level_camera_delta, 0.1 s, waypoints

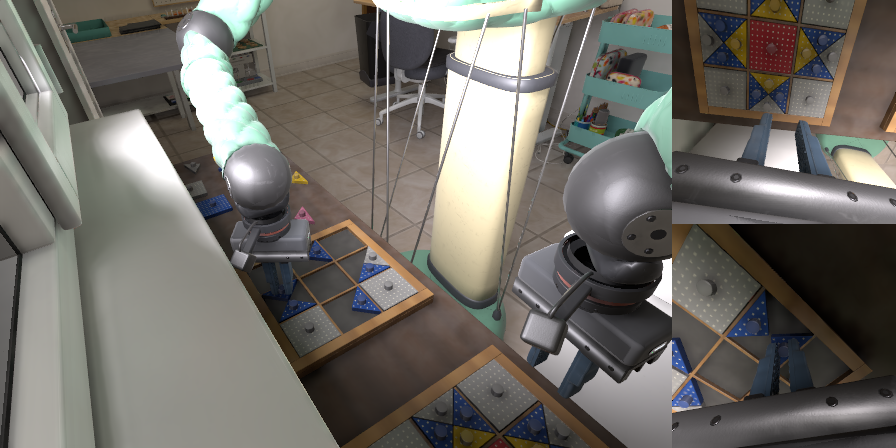R -122 467 455, 0 100 1, -100 0 4, 11. L 196 371 227, 0 100 0, -43 -1 91, 28. Base. Camera 502, -4 60 80, 100 7 0

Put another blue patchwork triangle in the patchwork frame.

R500500500499501500510 L500500499 B500500500
